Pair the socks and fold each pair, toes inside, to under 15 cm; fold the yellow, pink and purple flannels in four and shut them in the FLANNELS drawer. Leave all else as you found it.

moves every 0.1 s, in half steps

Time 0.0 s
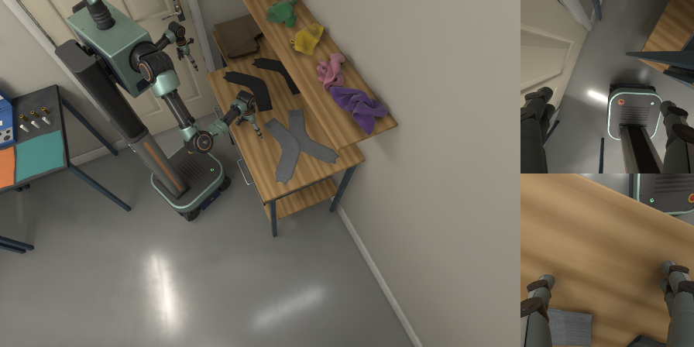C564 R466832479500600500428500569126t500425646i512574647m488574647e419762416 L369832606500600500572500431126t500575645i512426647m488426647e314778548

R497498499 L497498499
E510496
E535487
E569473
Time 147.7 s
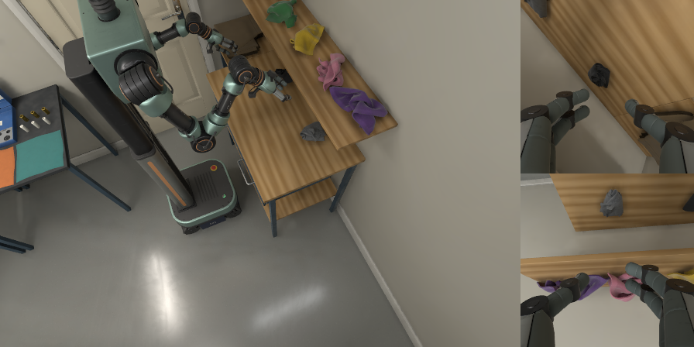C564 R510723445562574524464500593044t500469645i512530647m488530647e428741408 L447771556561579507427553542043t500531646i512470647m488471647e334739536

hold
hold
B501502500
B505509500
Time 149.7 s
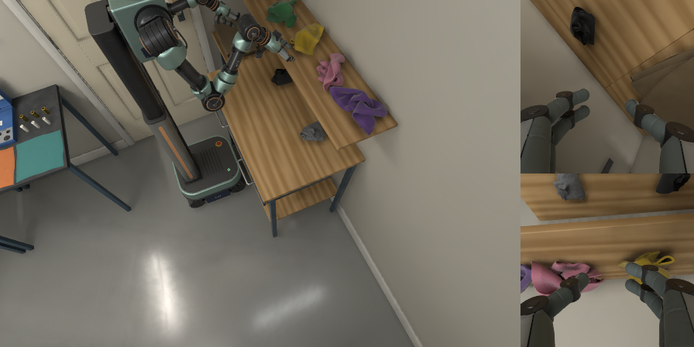C564 R516723495562574525464500593044t500469645i512530647m488530647e434741459 L453771606561579507427553542043t500531646i512470647m488471647e340739587

hold
hold
hold
hold
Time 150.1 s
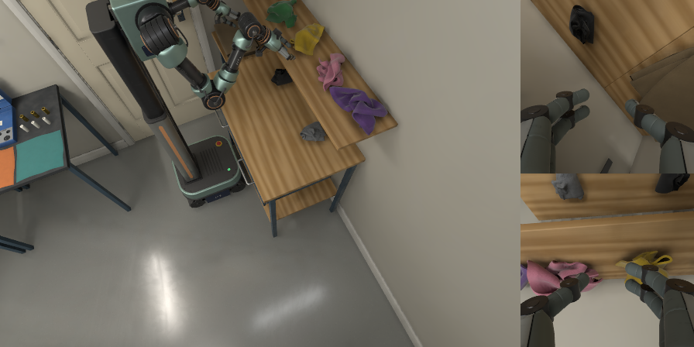C564 R516723497562574524464500593044t500469645i512530647m488530647e434741459 L453771607561579507427554542043t500531646i512470647m488471647e340739587

R529506514497500512500t500505500i500495500m500495500
R562512533493500523500
R579514546492498527500t500502500i500498500m500498500
R577516545494498528500t500508498i500493498m500493498
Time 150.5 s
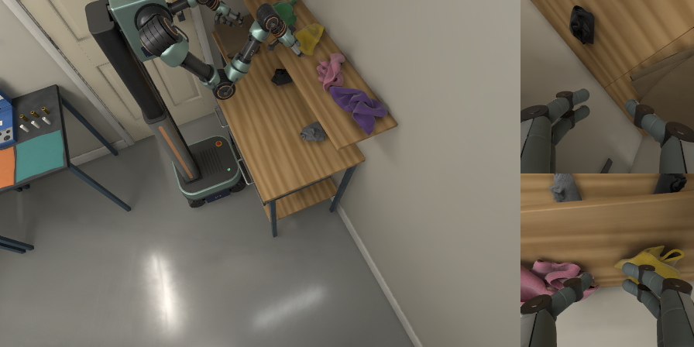C564 R529726503550584521463498593036t500473645i512526647m488526647e446735468 L453771607561579507427553542043t500531646i512470647m488471647e341739587

R572514541494500528500t500503499i500497499m500497499
R566512534494500528500t500508498i500493498m500493498
R544512526492498527500t500497501i500502501m500502501
R525514518491498529500
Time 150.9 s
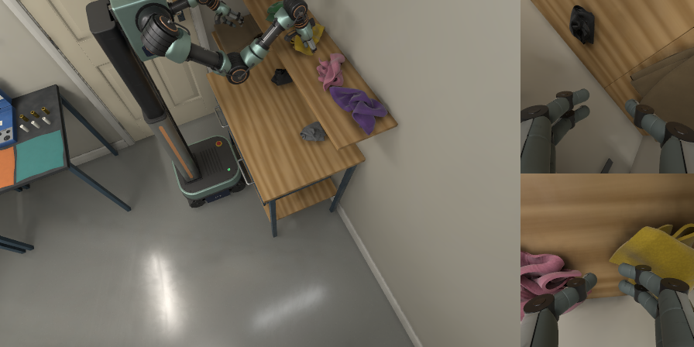C564 R541730510531594516463496593028t500477644i512522646m488522646e461722476 L453771607561579507427553542043t500531646i512470647m488471647e340739587

R516514515490500531500
R515514512488500532500
R516514513488500530500
R515514512491498529500
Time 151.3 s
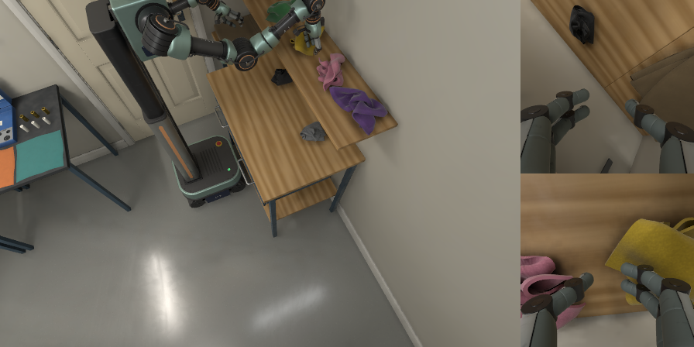C564 R544734513508599508464495593033t500474645i512525647m488525647e470709481 L453771607561579507427553542043t500531646i512470647m488471647e340739587

R506508507495500517500
R498502499498500506500
R494498498
hold
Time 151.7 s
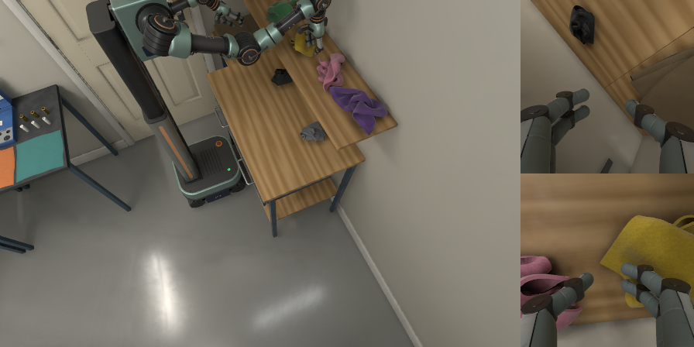C564 R544734514503600507464495593033t500474645i512525647m488525647e473704483 L453771607561579507427554542043t500531646i512470647m488471647e340739587

hold
hold
R501500498
hold
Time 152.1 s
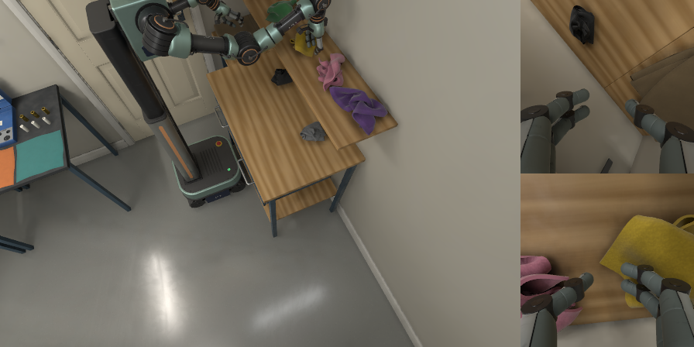C564 R545735514503600507464495593033t500474645i512525647m488525647e473704483 L453771607561579507427553542043t500531646i512470647m488471647e340739587

hold
hold
R491504494501492503500
R487512495502482507500
R485516494502478507500
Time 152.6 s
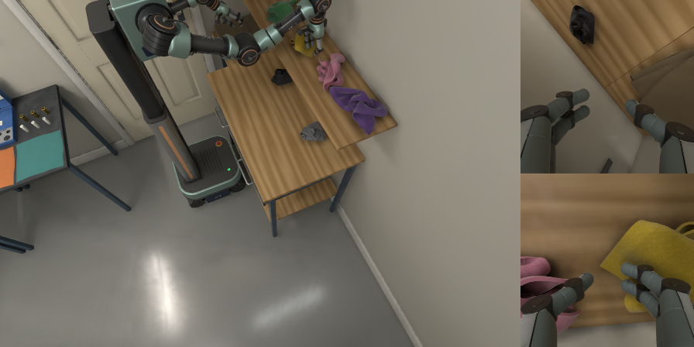C564 R543736514500600507458493591033t500474645i512525647m488525647e473704482 L453771607561579507427554542043t500531646i512470647m488471647e340739587

R488514493502480507500
R490512494502488505500
R494508498 L498498499
R496508499500498500500
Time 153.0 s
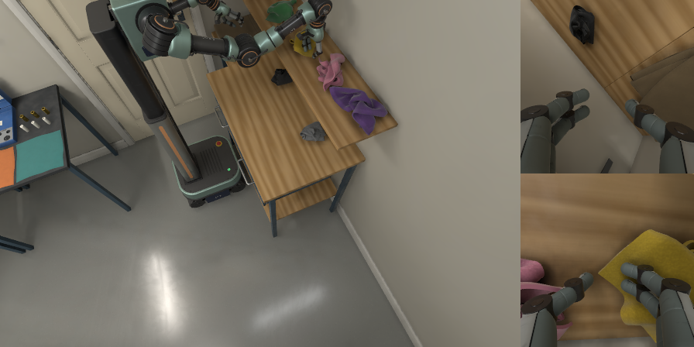C564 R542739513496600508450491586033t500474645i512525647m488525647e473705481 L453771607561579507427553542043t500531646i512470647m488471647e340739587

R496510499
R496510499
R499510497
hold
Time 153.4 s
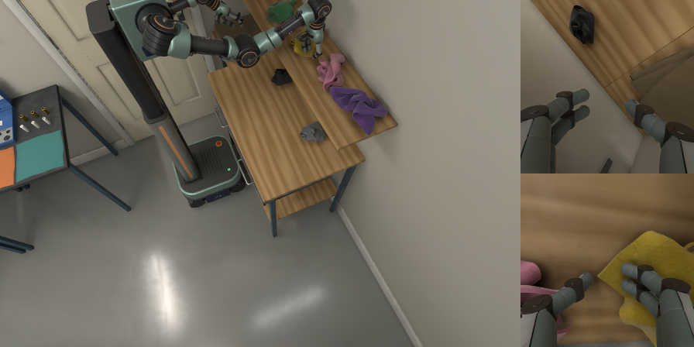C564 R542740513496600508450491586033t500475645i512525647m488525647e473706481 L453771607561579507427554542043t500531646i512470647m488471647e340739587

Rt500499501
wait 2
Rt500498501
Rt500502501i500496500m500496500
R495508502t500504501i500495500m500495500
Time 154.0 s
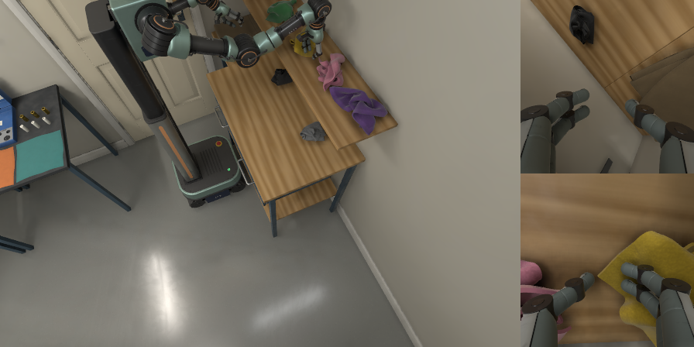C564 R542740513496600508450492586032t500476645i512524647m488524647e473705481 L453771607561579507427554542043t500531646i512470647m488471647e340739587

R494508504i500495500m500495500
R493508508501500503500t500505500i500495500m500495500
R493508508t500506500i500495500m500495500
R493508508t500506500i500495500m500495500
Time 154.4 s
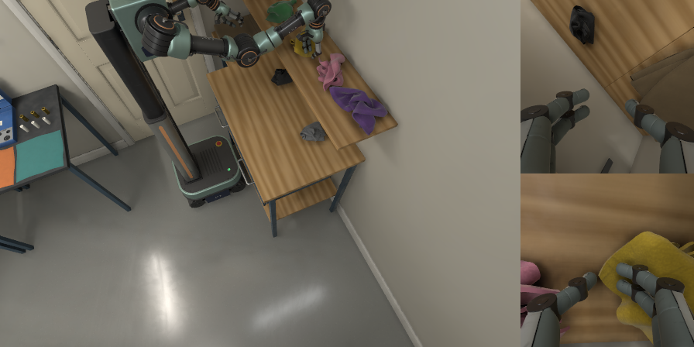C564 R541740514496600507450492586022t500479646i512518647m488518647e473705482 L453771607561579507427553542043t500531646i512470647m488471647e340739587

R491508507t500505500i500495500m500495500
R491508507t500505500i500495500m500495500
R491508507t500505500i500495500m500495500
R493508508t500505500i500495500m500495500
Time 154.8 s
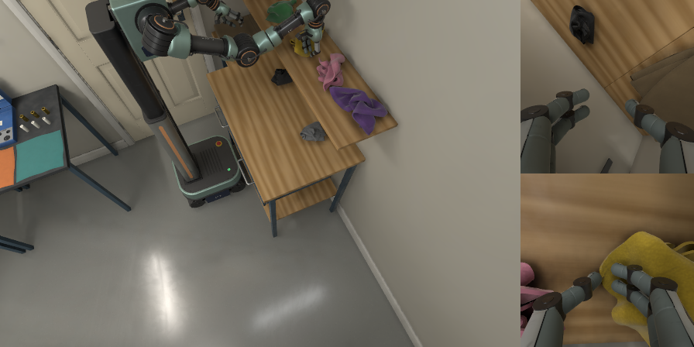C564 R541740515496600508450492586010t500485646i512512646m488512646e472706483 L453771607561579507427554542043t500531646i512470647m488471647e340739587

R493508508t500505500i500496500m500496500
R491508507t500505500i500496500m500496500
R491508505t500505500i500496501m500496501
Rt500505500i500497501m500497501
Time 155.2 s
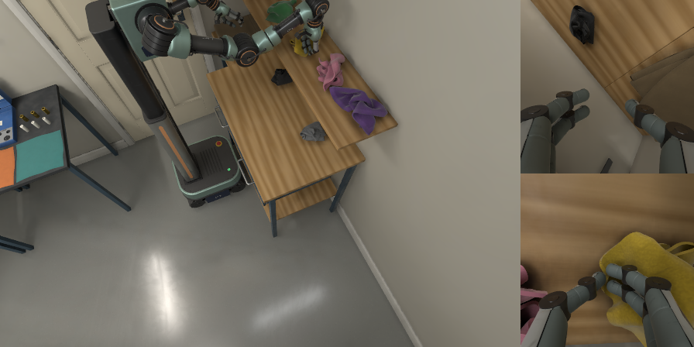C564 R540740516496600508450491586000t500491646i512506646m488506646e471706483 L453771607561579507427554542043t500531646i512470647m488471647e340739587

Rt500505500i500496501m500496501
Rt500506499i500495500m500495500
Rt500503499i500499500m500499500
Rt500512494i500492496m500492496
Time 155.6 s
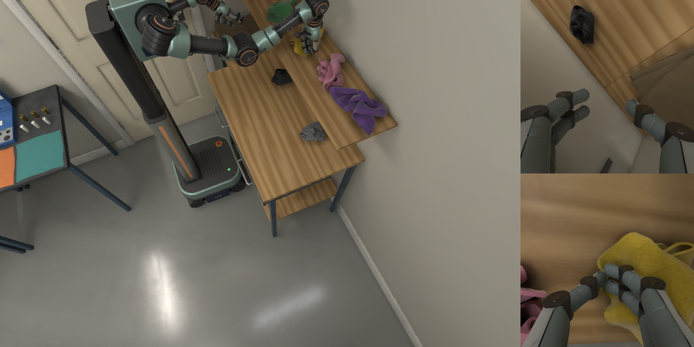C564 R539740517496600508450491586000t500491647i512504647m488504647e472706483 L453771607561579507427554542043t500531646i512470647m488471647e340739587

Rt500521489i500486493m500486493
Rt500525486i500482491m500482491
R497502497501500496500m500483491
R498492495503502493500
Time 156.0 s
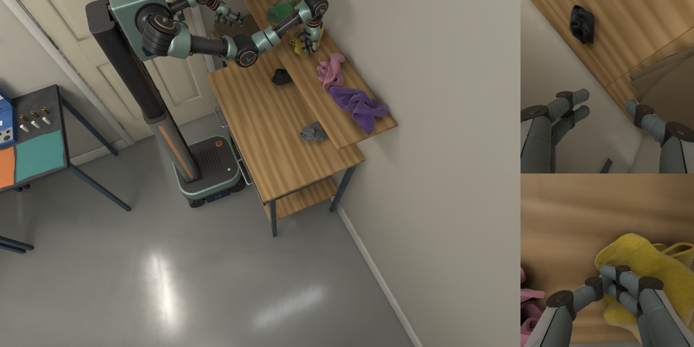C564 R539740517498600509449491586000t500499643i512500645m488499645e471707483 L453771607561579507427554542043t500531646i512470647m488471647e340739587

R498486495504502491500
R496482494502500490500t500516490i500487493
R495480496502500490500
R495478496504500491500
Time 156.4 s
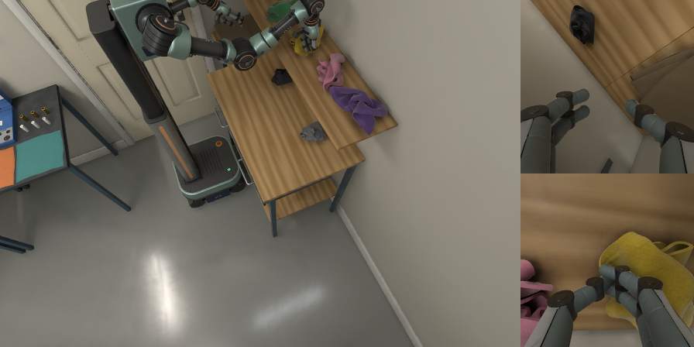C564 R539737516505599511449493586000t500500643i512499645m488499645e469710483 L453771607561579507427553542043t500531646i512470647m488471647e340739587

R495480496504500491500
R498482495503500493500
R497488497502500494500
hold
